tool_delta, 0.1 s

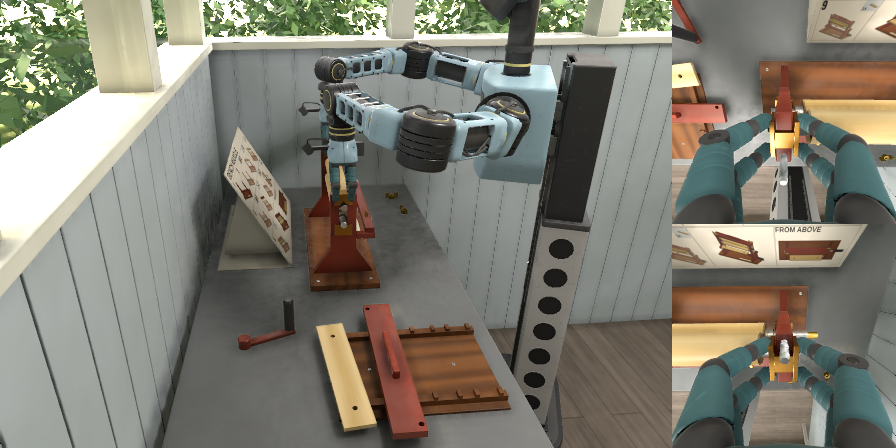R -14 471 1474, 0 100 1, -9 -1 100, 23, tips 19 -20 130, 19 19 130, -19 19 131, -19 -20 130. L 15 477 1146, 1 100 -1, -8 1 100, 23, tips 19 20 130, 19 -19 130, -19 -19 130, -19 20 130. Base. Camera 705, 0 44 90, 100 0 0

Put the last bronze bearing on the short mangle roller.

R501499507500500500485t500521491i500464479m500463477r500536480 L500500504500500500485t500480492i500535480m500534481r500467483 B500500500
